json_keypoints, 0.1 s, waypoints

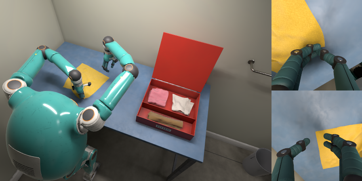R 563 -86 128, -3 0 -100, -94 34 3, 34, tips 0 -26 145, 12 25 147, -12 25 147. L 313 22 24, 3 2 -100, -77 -64 -4, 0, tips 0 5 145, 12 2 144, -12 -4 148. Base. Camera -245 -520 1053, 59 15 -79, 34 -94 7
{"right": {"points": [566.5, -86.7, 247.9, 588.1, -95.2, 127.1, 537.0, -76.9, 128.8], "thumb": [0.0, -26.2, 145.3], "index": [11.5, 25.2, 146.6], "middle": [-11.5, 25.3, 146.6]}, "left": {"points": [309.1, 19.7, 143.7, 304.9, 15.8, 23.4, 320.2, 28.6, 24.1], "thumb": [0.0, 5.3, 144.9], "index": [11.5, 2.0, 144.4], "middle": [-11.5, -3.9, 147.6]}, "base": [0.0, 0.0, 0.000]}

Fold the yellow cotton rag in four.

{"right": {"points": [566.4, -86.7, 247.7, 588.6, -95.2, 126.9, 536.3, -77.0, 128.7], "thumb": [0.0, -26.9, 145.2], "index": [11.5, 25.3, 146.5], "middle": [-11.5, 25.5, 146.0]}, "left": {"points": [308.2, 20.5, 157.5, 303.9, 16.6, 37.2, 319.3, 29.4, 37.9], "thumb": [0.0, -9.0, 137.3], "index": [11.5, 7.5, 141.9], "middle": [-11.5, 11.2, 140.2]}, "base": [0.0, -0.7, 0.000]}
